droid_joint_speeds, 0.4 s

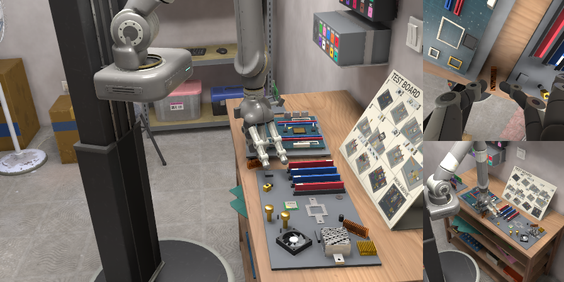R joints -16 38 -4 139 38 3 21, 387 63 61, 2 -1 -100, 67 -74 2, 24, tips 0 -25 176, 30 122 160, 0 22 178, -30 125 157. Torso joints 879. Base. Camera 713 -1104 717, -33 83 -46, 94 34 -7

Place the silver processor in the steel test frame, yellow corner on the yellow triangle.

[-0.02, -0.02, -0.02, 0.01, -0.01, 0.02, 0.00, 0.84, 0.000, -0.004, 0.001, 0.000, 0.000, 0.000, 0.000, 0.005, 0.001, 0.000, 0.000, 0.000, 0.000, 0.000, 0.000, 0.000]
